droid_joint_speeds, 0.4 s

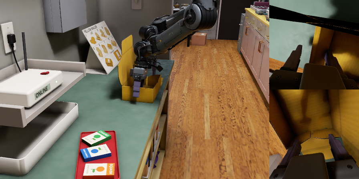R joints -7 9 -28 84 -12 -72 -44, 316 -113 880, 1 0 -100, 100 -9 1, 75. L joints -1 3 -46 67 33 -69 13, 316 109 842, 6 25 -97, -3 -97 -25, 63. Torso joints 718. Base. Camera 62 1352 1350, 20 -91 -36, -98 -21 0

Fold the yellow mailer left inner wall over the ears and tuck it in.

[0.00, 0.00, 0.00, 0.00, 0.00, 0.00, 0.00, 0.19, 0.00, 0.00, 0.01, -0.01, -0.01, 0.01, 0.00, 0.76, 0.000, 0.000, 0.000, 0.000]
